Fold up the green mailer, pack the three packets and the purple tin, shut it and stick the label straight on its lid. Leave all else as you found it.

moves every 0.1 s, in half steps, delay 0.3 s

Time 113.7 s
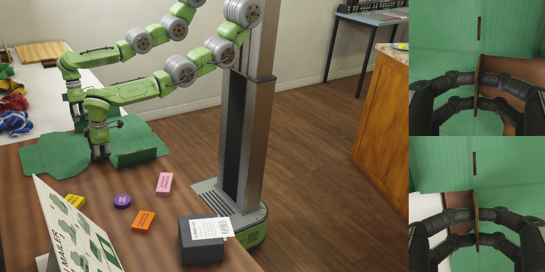C530 R376691595512597479547476415000t519492629i518506630m482506630r482491628e434618649 L406691542488597521548524416000t518508629i518494630m482494630r482508628e480618566

R518492480491500494500m500501499r500499500 L490492524510502507500t500501500m500499500r500500501
R516490481488500494500t500499499i500501498m500501498r500499500 L492490523512500506500i500500499m500499499r500501500
R514494482488500494500t500498500i500500498m500501498r500498500 L492492520511500505500t500502500i500500498m500499498r500502500
R512496482489500495500t500495501i500505498m500505498r500495501 L491496521511500505500t500505501i500495498m500495498r500505501
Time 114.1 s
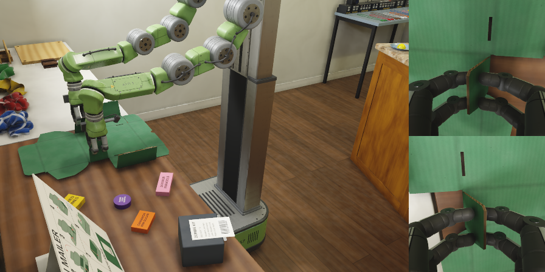C530 R378690591511598481547479415003t519489629i518509632m482509632r482490629e435617646 L403690547489598519547522415003t518509629i518490632m482491632r482510629e479618569

R513504481492500496500t500492502i500509498m500509498r500491502 L490504524509500506500t500509501i500492497m500492497r500509502
R516512478492500496500t500492502i500509498m500509498r500491502 L490512524506500505500t500509501i500492497m500492497r500509502
R516516478492500496500i500507498r500492501 L490516524508500504500t500507501i500494498m500494498r500507501
R516516481492500496500i500502500m500501500r500498501 L492516523508500504500t500500501i500498500m500498501r500504501
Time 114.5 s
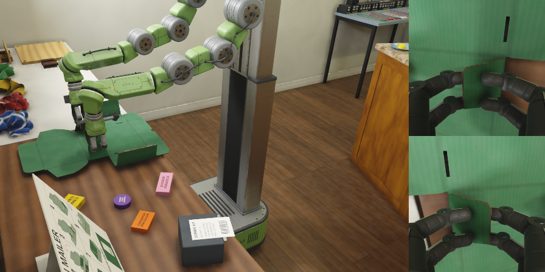C530 R380690586514596475547471416016t519483630i518515631m482515631r482483629e435617646 L401690551486596526547529417015t518516630i518485631m482485631r482516629e478618569

R514518482487500492500i500499501r500503501 L492518520513500508500t500497500i500501501m500501501
R511520485480500490500i500497501m500498501r500505500 L493520517518500512500t500496500m500502501r500498501
R509520489480500490500t499501500 L495518514518500512500t500497500i500502501r500496500
R509518491481500491500t500502499m500499500 L498518511517500510500t500499500r500495500
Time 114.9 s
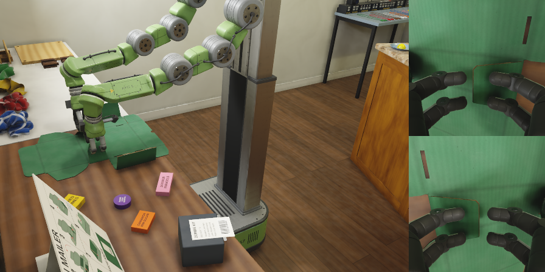C530 R384693581518593468545463419026t519478631i518520630m482520630r482478631e434618645 L398694556483593532545537419024t518520631i518480630m482480630r482523631e477619569

R506516495485502493500t500506497i500494497m500494497r500506497 L499516508516500508500r500496500
R504512499488502494500t500509496i500490495m500490495r500510495 L500514507512500506500
R506510501i500490495m500490495r500510495
Rt500498504i500505503m500505503r500495503 L503512508504500502500
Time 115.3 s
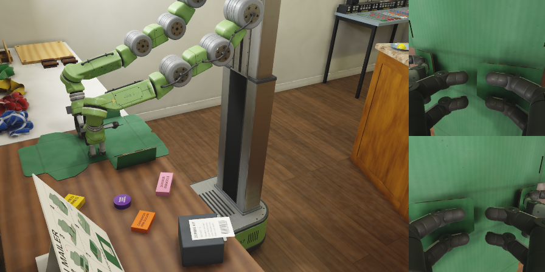C530 R385697579524587456542450424020t518481629i518517630m482517630r482483630e432619646 L396697558476587544542550424019t518517630i518482631m482482630r482518631e476618565

Rt500494505r500492504 Lt500502501
Rt500493505 Lt500502502
Rt500493504m500503501r500495502 Lr500501500
Rr500495502 Lt500503502
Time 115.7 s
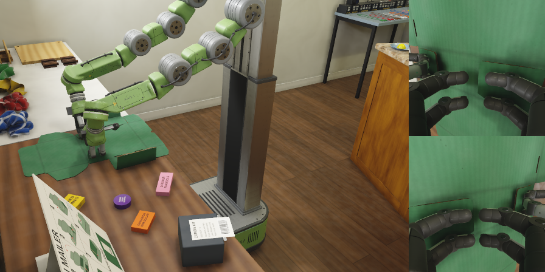C530 R385697578525585454541448425013t518486629i518515630m482515630r482486629e430618646 L396697558475585545542552425019t518517629i518482631m482482630r482517630e476618564

Rt500494503r500495502 Lt500503502
R502510503t500494503r500495502
Rt500493503 Lr500501501
Lt500503502
Lr500502501
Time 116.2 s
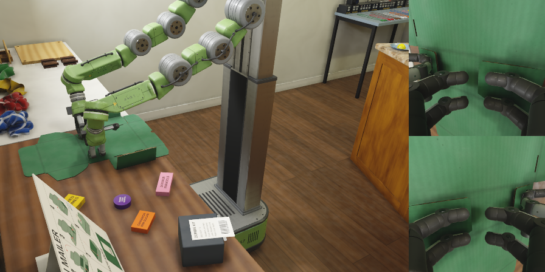C530 R385697578525585454541448425018t518484631i518518631m482518631r482483630e431618646 L396697558475585545542552425019t518517630i518482631m482482630r482517630e476618564

Rt500493502 Lt500504503
R502510506 L503510508502500499500
R500500507505498504500t500493502 L505502504495500496500
R500490510513498508500 L507490503488500494500
R501480509517498510500r500500501 L509480499484500492500
R501468512518500512500r500502499 L510470493481500491500t500501500r500499500
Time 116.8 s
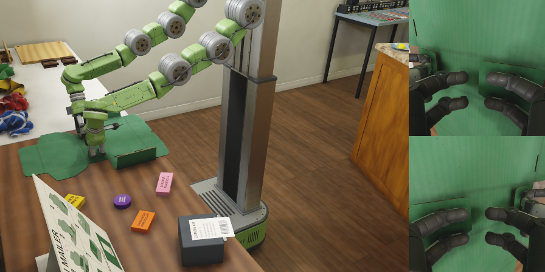C530 R385697579524587456542450424022t518480631i518518631m482518631r482480631e431618646 L396697558476587544543550424020t518518631i518482631m482482630r482518631e476618565

R493462525520500510500t500501500 L519462479480502490500t500500499
R483460542521500512500t500502500r500502499 L528460463479502488500t500499499
R469480559524500512500t500504499 L535480443475500486500t500498499
R464498570527500513500t500500498i500504500m500504500r500497500 L538496433474500484500t500501499i500497500m500497501r500503500
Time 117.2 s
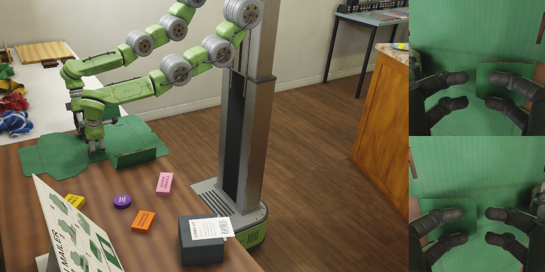C530 R383692582517593469545464418025t519477632i518518631m482518631r482481631e435618646 L398692555483593531545536418023t518521632i518482631m482482630r482518631e478618569

R481470548517498510500t500494499i500510500m500509500r500491500 L530470456482502488500t500507500i500491500m500491501r500509500
R505436524507492507500t500490499i500512500m500512500r500488500 L515432487492504496500t500509500i500490500m500491500r500510500
R523442518504480505500 L511438505496516501500t500506500i500493500
R532468524502468506500 L511466512495530504500
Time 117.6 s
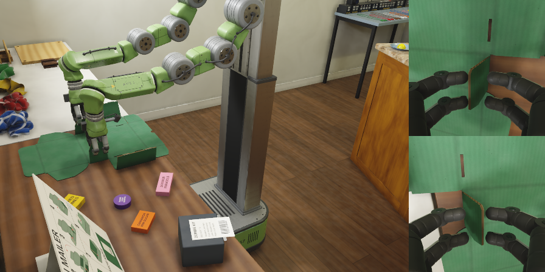C530 R377687594509598484548481414029t518477631i518522631m482522631r482478631e436616648 L405687543492598516547518414027t518522631i518479631m482479631r482521631e479617568

R533490525501464504500 L509484516494536502500t500500499
R533496525501462504500 L506488518494536502500t500505501i500494502m500494502r500505502
R531498522502462506500 L504490516496536501500t500509506i500489509m500489509r500511509
R532500521503462508500 L504492516496536501500t500513514i500490513m500489513r500510513
